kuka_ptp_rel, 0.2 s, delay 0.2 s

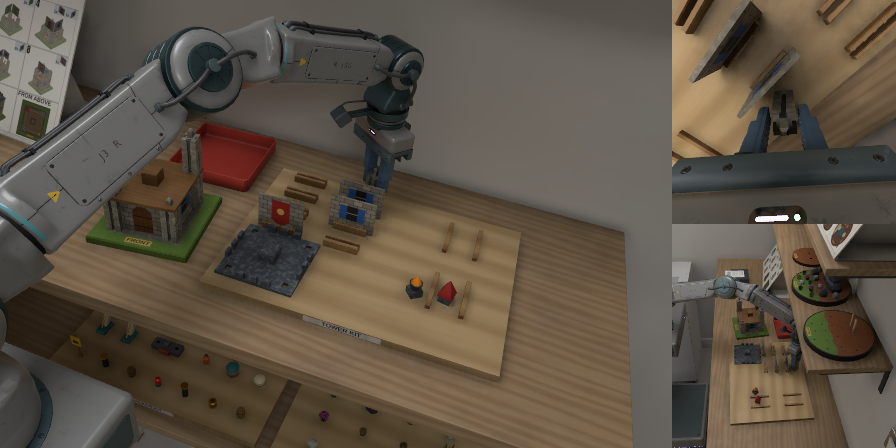R joints 8 68 -38 45 36 76 4, 717 -247 68, 0 0 -100, 62 78 0, 30. Torso joints 533. Camera -166 -442 685, 75 22 -63, 35 -93 9

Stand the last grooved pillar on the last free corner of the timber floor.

PTP_REL {A1 0.03, A2 0.06, A3 0.01, A4 -0.07, A5 0.00, A6 0.01, A7 0.02}
GRIP(0.3)
